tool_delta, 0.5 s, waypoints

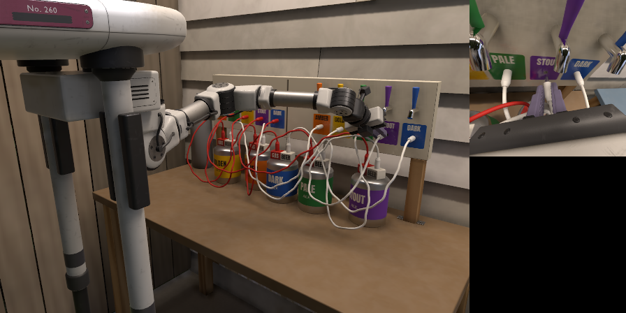R 459 242 1119, 71 52 48, 69 -37 -62, 14. Base. Camera 539, 0 27 96, 100 1 0

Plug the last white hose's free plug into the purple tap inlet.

R506500510500500500486 B500500500
